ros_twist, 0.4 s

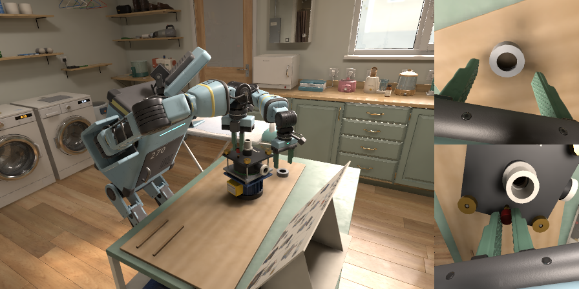R 510 -29 227, 0 -1 -100, 99 16 0, 14. L 610 215 70, 0 1 -100, -49 -87 -1, 72. Base. Camera 931 -845 633, -49 78 -39, 86 52 -5

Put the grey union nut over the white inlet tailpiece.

right_twist: {linear: {x: 0.001, y: 0.000, z: -0.026}, angular: {x: -0.02, y: -0.01, z: 0.00}}
right_gripper: {position: 0.007}
left_twist: {linear: {x: 0.001, y: -0.002, z: -0.066}, angular: {x: 0.01, y: -0.02, z: -0.02}}
left_gripper: {position: 0.072}
cmd_vel: {linear: {x: 0.000, y: 0.000}, angular: {z: 0.000}}
